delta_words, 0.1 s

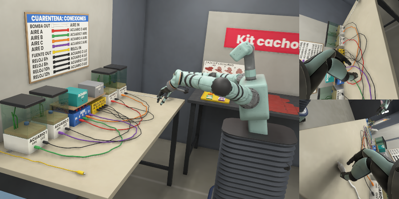R 193 652 2163, -32 94 11, -33 0 -94, 16, tips 13 19 105, 13 59 105, 6 36 62. L 93 501 1541, -38 91 -18, 44 1 -90, 17, tips 13 -19 105, 12 -60 105, 5 -37 62. Base. Camera 1501, 2 30 95, 100 -7 0

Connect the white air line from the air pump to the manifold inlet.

R down 11 open 1t500500500i500500500m500500500 L right 0 close 1t500500500i500500500m500500500 B500500500
